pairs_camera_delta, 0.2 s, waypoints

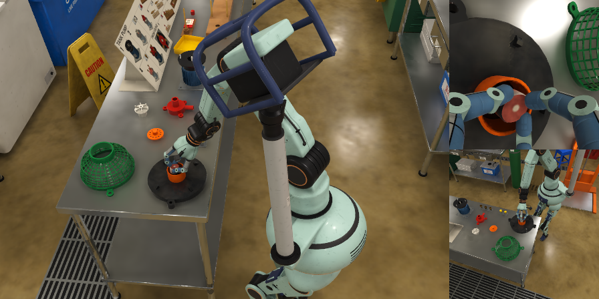R -197 60 1706, -55 61 57, -49 -79 38, 20, tips 0 -21 146, 8 5 141, -20 11 146. Base. Camera 2169, -5 -69 -72

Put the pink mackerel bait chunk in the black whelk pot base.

position x=+0 y=+1 z=+1 rotation rx=+0.1 ry=-0.1 rz=+0.1 grip=-16 thumb thumb_x=+0 thumb_y=+9 thumb_z=-4 index index_x=+1 index_y=+0 index_z=+0 middle middle_x=+8 middle_y=-12 middle_z=-5 | base forward=+0 left=+0 turn_left=+0.0
